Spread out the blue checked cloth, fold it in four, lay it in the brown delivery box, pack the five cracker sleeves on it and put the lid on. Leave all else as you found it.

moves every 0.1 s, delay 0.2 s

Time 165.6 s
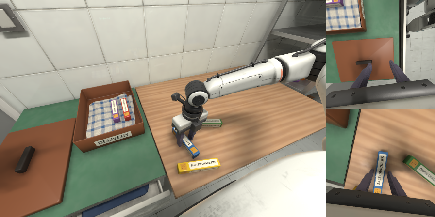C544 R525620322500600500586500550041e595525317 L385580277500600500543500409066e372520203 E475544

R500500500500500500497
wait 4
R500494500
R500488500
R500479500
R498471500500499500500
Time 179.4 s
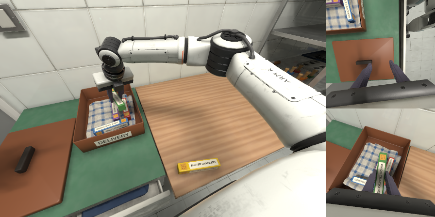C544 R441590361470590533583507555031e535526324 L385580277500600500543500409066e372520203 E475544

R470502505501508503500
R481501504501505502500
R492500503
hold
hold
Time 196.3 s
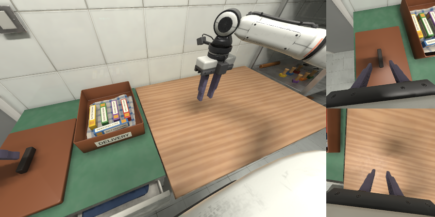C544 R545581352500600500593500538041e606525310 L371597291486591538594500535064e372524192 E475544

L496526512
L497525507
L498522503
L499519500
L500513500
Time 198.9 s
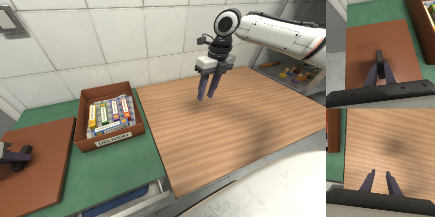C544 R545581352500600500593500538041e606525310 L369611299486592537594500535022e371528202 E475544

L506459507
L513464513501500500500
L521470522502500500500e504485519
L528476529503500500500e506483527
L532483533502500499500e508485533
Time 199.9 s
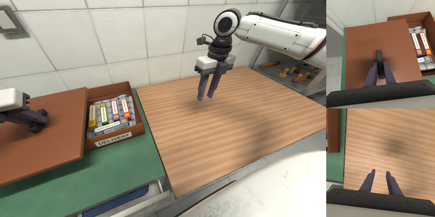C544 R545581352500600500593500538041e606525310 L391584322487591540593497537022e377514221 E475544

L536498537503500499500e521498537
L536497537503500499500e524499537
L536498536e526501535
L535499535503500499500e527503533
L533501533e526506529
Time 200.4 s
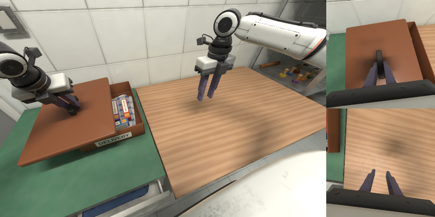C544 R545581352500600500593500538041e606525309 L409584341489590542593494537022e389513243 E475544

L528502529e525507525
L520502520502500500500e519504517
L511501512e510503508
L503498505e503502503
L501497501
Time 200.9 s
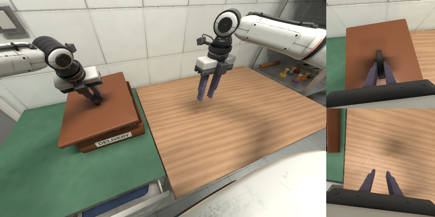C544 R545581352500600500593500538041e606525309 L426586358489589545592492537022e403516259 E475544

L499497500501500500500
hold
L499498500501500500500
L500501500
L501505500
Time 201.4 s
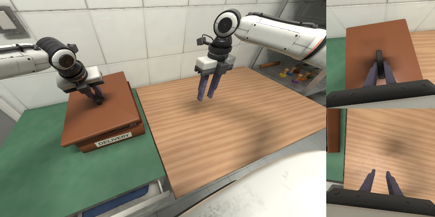C544 R545582352500600500593500538041e606525309 L426587359490589545592492537022e404517260 E475544

L501510501
L501514501e502505503
L501512501e502503502
L501506501
L501501501
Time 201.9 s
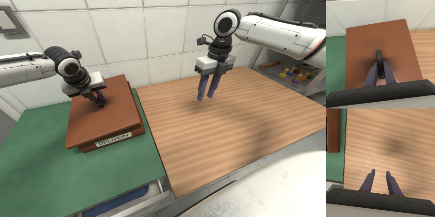C544 R545581352500600500593500538041e606525309 L427593359490589545592492537022e404519261 E475544

L502499502
L503498504
L504497506
L504497508
L504497509
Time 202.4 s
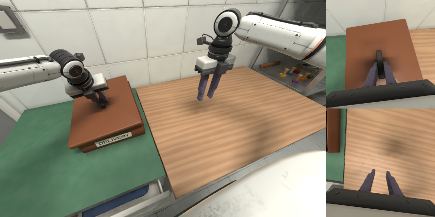C544 R545581352500600500593500538041e606525309 L428594361490589545593492537022e406520262 E475544

L504497509
L503498508
L502498507
L502499508502500501500
L502502507501500502500
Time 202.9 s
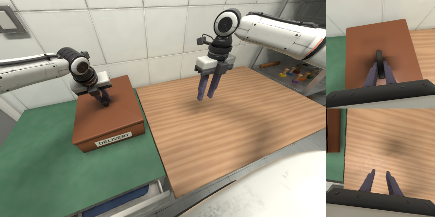C544 R545581352500600500593500538041e606525310 L430595365490589544593492537022e411523266 E475544

L502504506501500502500
L502506505500500502500
L501507505500500502500
L501507505501500501500
L501506505501500501500
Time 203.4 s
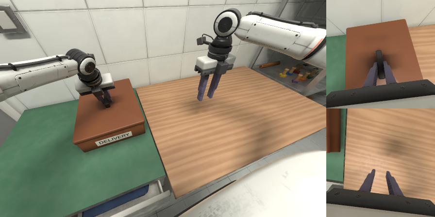C544 R545581352500600500593500538041e606525310 L430598366487591539593498537022e416525269 E475544

L501506505500500500500
L501507505500500500500
hold
hold
L500509505499500500523
hold
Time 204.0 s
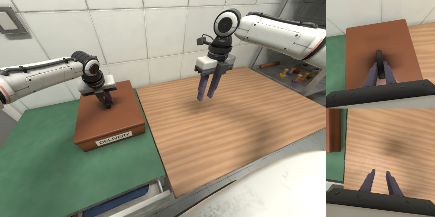C544 R545581352500600500593500538041e606525310 L430600367485591538593500537022e418527271 E475544

hold
hold
hold
hold
L497505499500500500503
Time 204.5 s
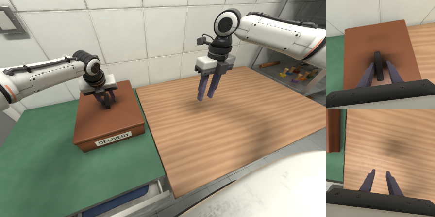C544 R545581352500600500593500538041e606525310 L430600368485591538593500537045e419528271 E475544

L497501499
L497492499500500500506
L499481499
L500473495499500500506e498482496
L498469490e493478493
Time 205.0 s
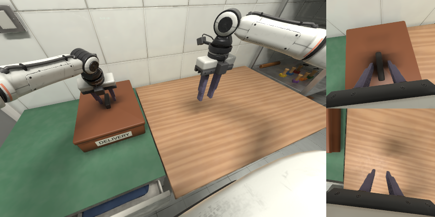C544 R545581352500600500593500538041e606525310 L430597368485591538593500537053e419527270 E475544

L496468483500500500500e483475487
L494469474
L492471467
L492472464
L492474464
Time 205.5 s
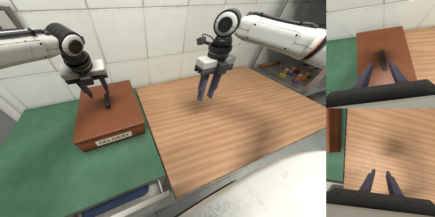C544 R545581352500600500593500538041e606525310 L428580358485591538593500537059e412515264 E475544

L492477466
L494482474
L497489483e493490487
L498495490
L499498496
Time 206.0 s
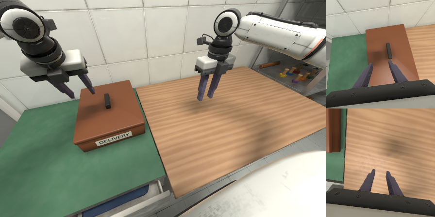C544 R545581352500600500593500538041e606525310 L424568341485591539593500537059e399505250 E475544

hold
hold
hold
hold
hold
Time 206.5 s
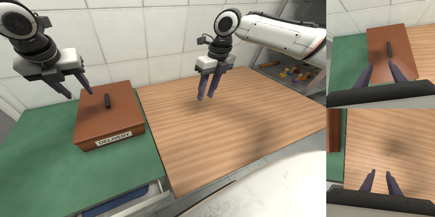C544 R545581352500600500593500538041e606525310 L424567340485591538593500537059e398503248 E475544

hold
hold
hold
hold
hold
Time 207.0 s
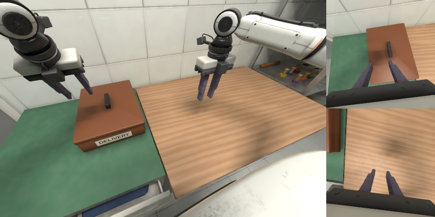C544 R545581352500600500593500538041e606525310 L424567340485591538593500537059e398503248 E475544

done
